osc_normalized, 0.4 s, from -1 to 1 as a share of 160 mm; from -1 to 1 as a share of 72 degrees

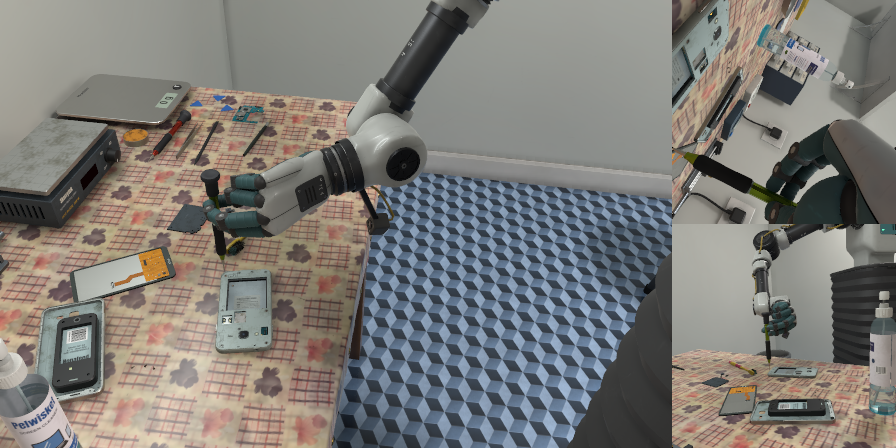R 296 -571 130, 60 -78 -20, 79 61 1, 4, tips 15 37 124, 24 57 125, 6 57 125, -10 37 58, -21 40 53. Camera 508 -36 577, -45 -62 -65, -82 58 1

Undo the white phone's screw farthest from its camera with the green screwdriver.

[0.014, 0.000, 0.008, 0.000, -0.004, -0.394, 1.00, 0.000, 0.000, 0.000, 0.000, 0.000, 0.000, 0.000, 0.000, 0.000, 0.000, 0.000, 0.000, 0.000, 0.000, 0.000]
